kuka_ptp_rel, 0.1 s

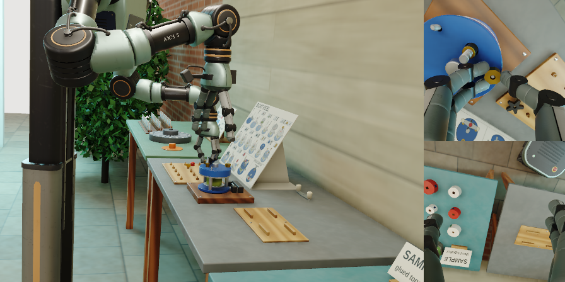R joints 0 54 125 59 -108 -91, 384 -370 349, 3 0 -100, -50 87 -1, 126, tips 0 -75 146, 12 74 147, -12 74 147. L joints -13 22 105 21 -91 -28, 348 336 125, 0 0 -100, -83 56 0, 12, tips 0 15 145, 12 -14 147, -12 -13 146. Torso joints 930. Base. Camera 407 -1477 519, -2 98 -18, 100 4 7

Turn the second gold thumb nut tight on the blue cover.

R: PTP_REL {A1 0.04, A2 -0.08, A3 0.00, A4 -0.06, A5 -0.08, A6 -0.02}
L: GRIP(16.8)
L: SET_thumb({thumb_x 0.0, thumb_y 2.1, thumb_z 0.3})
L: SET_index({index_x 0.0, index_y -2.8, index_z 0.3})
L: SET_middle({middle_x 0.0, middle_y -2.8, middle_z 0.1})
